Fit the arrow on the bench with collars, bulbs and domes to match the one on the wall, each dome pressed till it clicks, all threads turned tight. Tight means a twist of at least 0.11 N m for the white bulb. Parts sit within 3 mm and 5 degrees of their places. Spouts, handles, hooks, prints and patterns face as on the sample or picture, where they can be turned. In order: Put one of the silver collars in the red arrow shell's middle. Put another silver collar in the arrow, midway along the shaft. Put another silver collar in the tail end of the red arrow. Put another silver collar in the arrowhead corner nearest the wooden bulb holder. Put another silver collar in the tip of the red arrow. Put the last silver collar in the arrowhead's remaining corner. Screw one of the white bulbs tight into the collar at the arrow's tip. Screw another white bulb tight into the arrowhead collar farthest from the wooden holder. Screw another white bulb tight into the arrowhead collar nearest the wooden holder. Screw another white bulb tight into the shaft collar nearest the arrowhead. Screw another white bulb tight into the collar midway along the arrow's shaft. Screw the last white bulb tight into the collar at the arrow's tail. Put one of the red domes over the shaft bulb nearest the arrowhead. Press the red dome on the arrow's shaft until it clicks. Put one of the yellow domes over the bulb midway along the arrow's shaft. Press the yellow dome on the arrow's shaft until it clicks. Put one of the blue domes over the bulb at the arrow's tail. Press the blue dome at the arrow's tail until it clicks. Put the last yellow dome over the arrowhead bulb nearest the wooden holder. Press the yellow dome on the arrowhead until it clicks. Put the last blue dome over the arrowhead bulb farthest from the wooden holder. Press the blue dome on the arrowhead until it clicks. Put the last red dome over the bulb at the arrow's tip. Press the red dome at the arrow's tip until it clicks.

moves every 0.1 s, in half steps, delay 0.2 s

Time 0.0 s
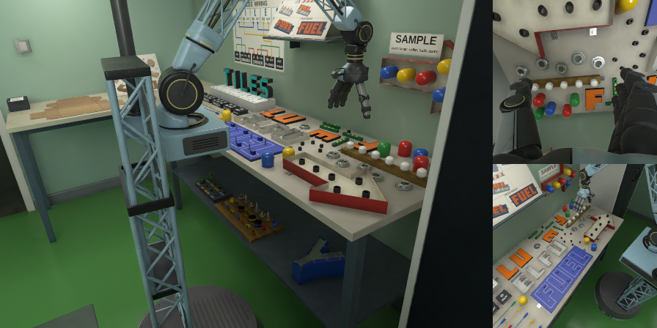C525 R601594580500600500461500592152t500408676i530590678m500590678r470590678e518455539

hold
Ri500503499r500503499
Ri500513494r500513494
Ri500520490r500520490
Ri500528483r500528483
Ri500522485r500522485
Ri500512491r500512491
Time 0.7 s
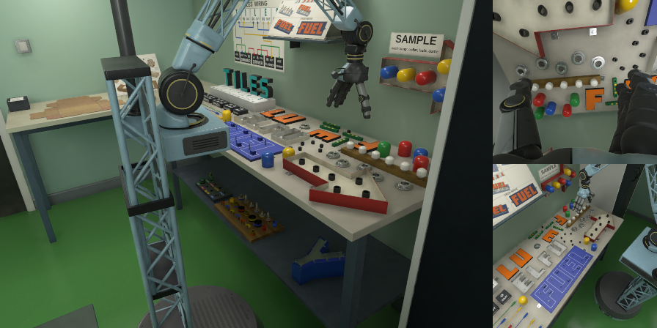C525 R601594580500600500461500592152t500408676i530605671m500590678r470605671e518455539

Ri500506494r500506494
hold
hold
R499502502t500504500m500497500
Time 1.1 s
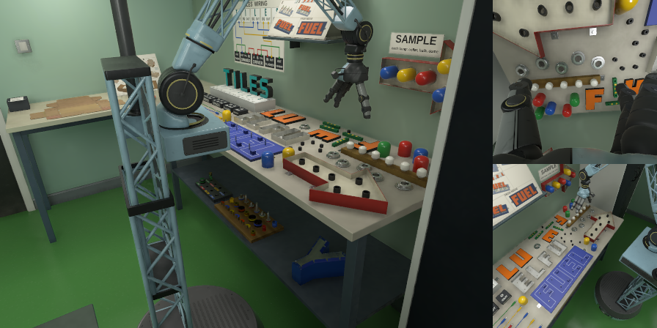C525 R601594580500600500461500592152t500407676i530621661m500590678r470621661e518455539

R499506504t500507500m500493500
R498516508500502500500t500510500m500490500
R496526514500504500500t500511500m500490500
R493532519500504500500t500510499m500490499
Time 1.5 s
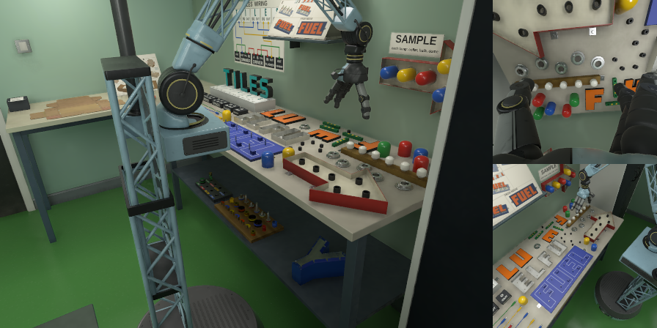C525 R601595580500600500461500592149t500413676i530619662m500585679r470619662e518455540

R492536521500504500500t500508499m500490499
R494538521500504500500t500506499m500489499
R494538521500504500500t500506500m500489500
R494538521500504500500t500507500m500489500
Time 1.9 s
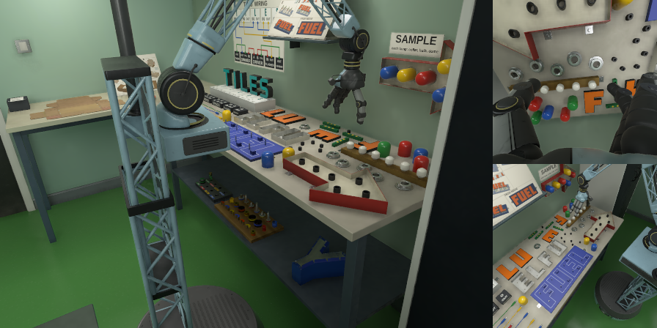C525 R599603585500600500464500593122t500425676i530619662m500570678r470619662e522459544

R492536521501504498500t500508500m500489500
R493538519500504500500t500508500m500489500
R494538521500504500500t500509500m500489500
R494538521500504500500t500509500m500488500
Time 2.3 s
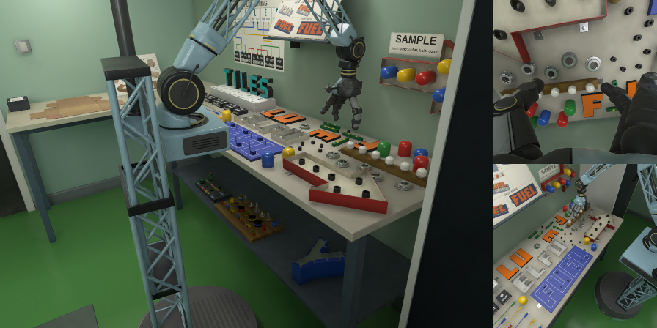C525 R598610589500600500467500594104t500431676i530619662m500558678r470619662e524462547

R492538521500504500500t500509500m500488500
R492538521501504498500t500509500m500489500
R494538521501504498500t500509500m500495500
R494538521500504500500t500509500m500496500
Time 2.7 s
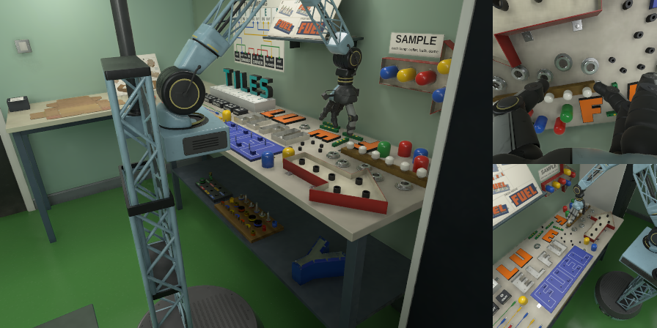C525 R596619594500600500470500595078t500442676i530619662m500543678r470619662e528467552

R494536521500504500500t500509500
R492538521500504500500t500510500
R494538521500504500500t500501500m500498500
R494538521500504500500t500508499i500503497m500485498r500503497
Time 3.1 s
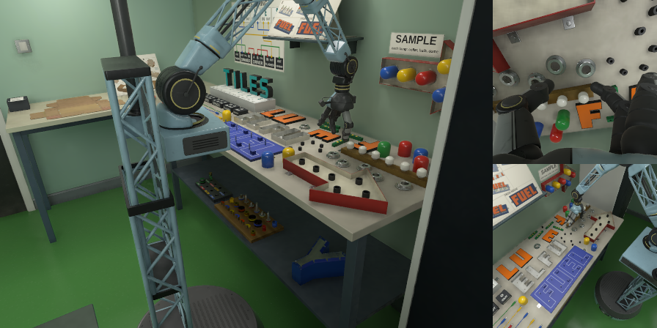C525 R595626598500600499473500596066t500450676i530619662m500540678r470619662e530470556

R494538521501504498500t500502500i500506495m500499500r500506495
R493536519501504498500t500505500
R493536519502504501500t500503500i500505496m500507501r500505496
R496530515t500503500i500503497r500503497
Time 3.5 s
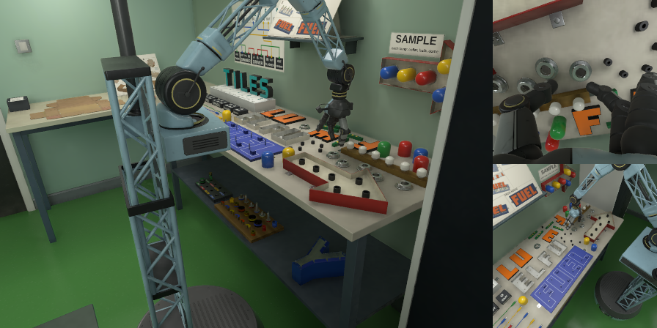C525 R594634602500600499476501597054t500456676i530620661m500533677r470620661e533476561

R497524510500502500500
R498514506
R498510501
hold
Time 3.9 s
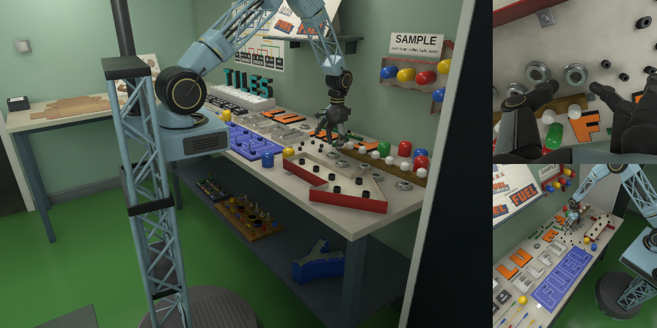C525 R593641605500600500478500598056t500459676i530624657m500538678r470624657e535480565

R501504498
R500502500
hold
hold
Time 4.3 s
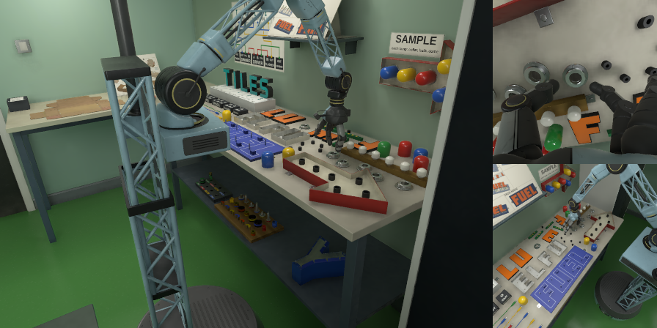C525 R593642605500600500478500598056t500459676i530625657m500538678r470625657e536481565

R500502500
R500518500
R500536500
R500542500
R500538500
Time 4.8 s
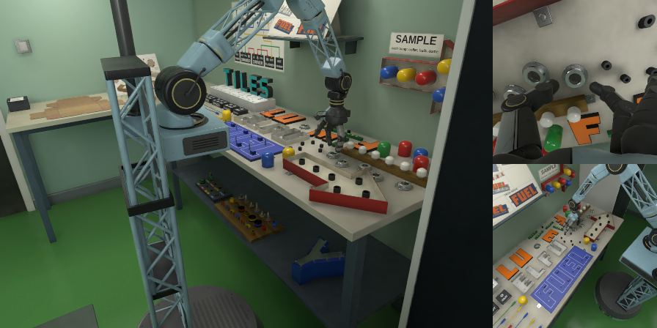C525 R593643605500600500478500598056t500459676i530625657m500538678r470625657e536482565

R498528499
R500520500
R500510500
hold
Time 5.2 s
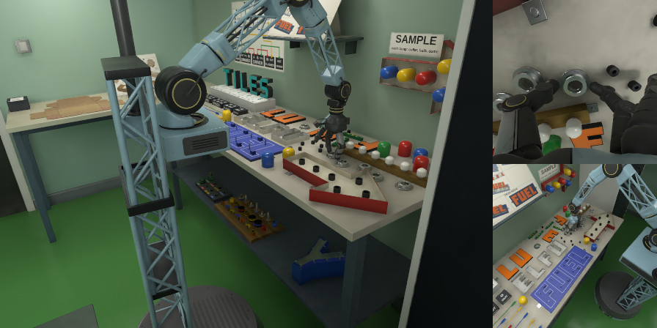C525 R593651605500600500478500598056t500459676i530625657m500538678r470625657e539487567

R500508500m500501501
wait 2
R500504500m500502501
R501498498t500501500
R501494498
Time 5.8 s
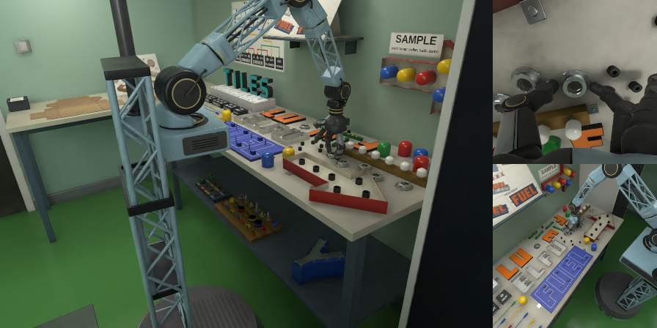C525 R593651605500600500478500598056t500459676i530625657m500538678r470625657e540487567

R499492498
R498494499m500499500
Rm500499500
hold
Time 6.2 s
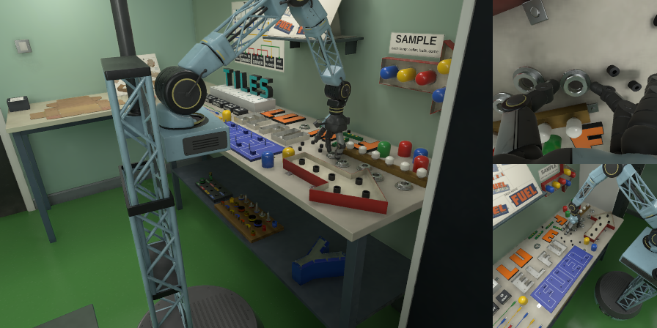C525 R593650605500600500478500598057t500459676i530625657m500539678r470625657e539487567

hold
Rt500502500m500498500
Rt500505500m500494500
hold
Rt500505500m500494500
Rt500505500m500494500
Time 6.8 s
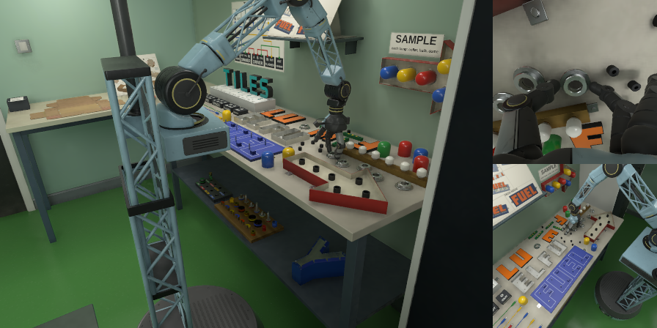C525 R593650605500600500478500598049t500462676i530625657m500535678r470625657e539486567

Rt500505500m500494500
Rt500501500m500498499
Rt500503499i500498502m500494498r500498502
Rt500506498i500493506m500489496r500493506
Rt500508498m500487496
Ri500492506r500492506
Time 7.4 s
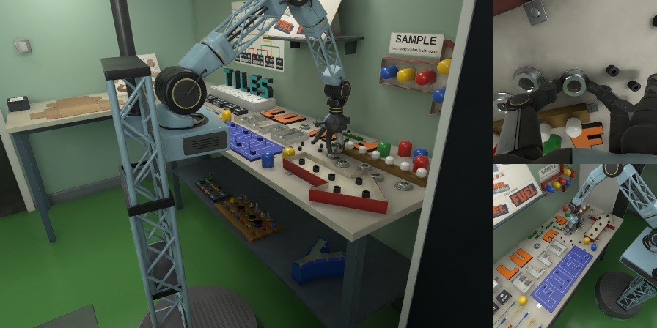C525 R593650605500600500478500598043t500465676i530625657m500532678r470625657e539486567

Ri500492506r500492506
R500498500i500492506r500492506
R500494500i500492505r500492505
R500488500i500492505r500492505
